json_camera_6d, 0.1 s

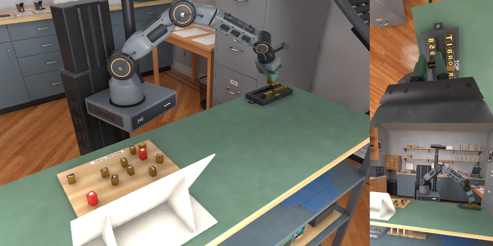R 384 -209 1308, 40 58 70, 61 40 -68, 19. Base. Camera 1442, -2 -86 -51
{"arm": {"position": [0.384, -0.209, 1.308], "rotation": [0.683, -0.704, 0.192, 0.608, 0.403, -0.684], "gripper": 0.019}, "base": [0.000, 0.000, 0.000]}

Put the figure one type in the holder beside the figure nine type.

{"arm": {"position": [0.387, -0.207, 1.313], "rotation": [0.694, -0.698, 0.175, 0.586, 0.407, -0.701], "gripper": 0.000}, "base": [0.000, 0.000, 0.000]}
